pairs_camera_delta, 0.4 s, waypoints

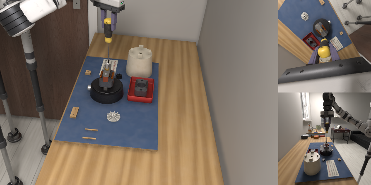R -118 -261 1142, -8 79 61, -88 -35 33, 32. Base. Camera 827, 8 -79 -61

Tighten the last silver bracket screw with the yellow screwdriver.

position x=+2 y=+1 z=-1 rotation rx=+4.0 ry=-41.9 rz=-32.8 grip=-10 | base forward=+0 left=+0 turn_left=+0.0
